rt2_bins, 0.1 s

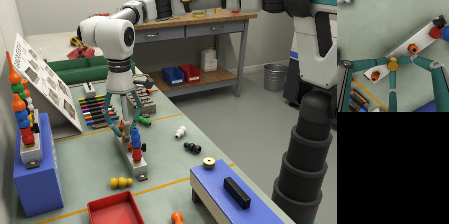R 551 -236 55, 0 0 -100, 97 26 0, 24, tips 0 -18 199, 16 9 199, -16 9 199. Base. Camera 796 452 510, -44 -77 -47, -87 50 -1

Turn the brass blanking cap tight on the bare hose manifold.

0 128 128 128 128 128 128 248 128 133 126 123 124 125 134 125 125 128 128 128
